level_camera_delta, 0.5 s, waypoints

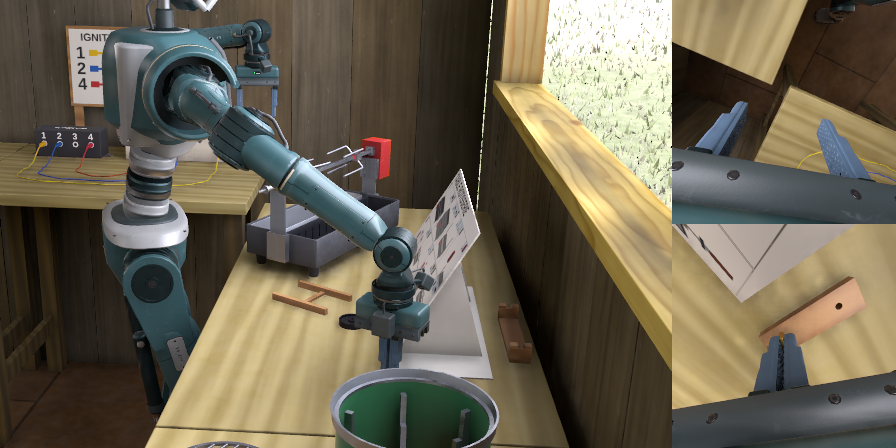R 102 667 1283, 0 100 0, 89 0 -46, 4. L -200 441 2296, 0 100 0, -99 0 -13, 76. Base. Camera 705, 1 31 95, 100 -2 0

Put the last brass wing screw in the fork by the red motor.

R494329598500457500496 L500500500 B500500500
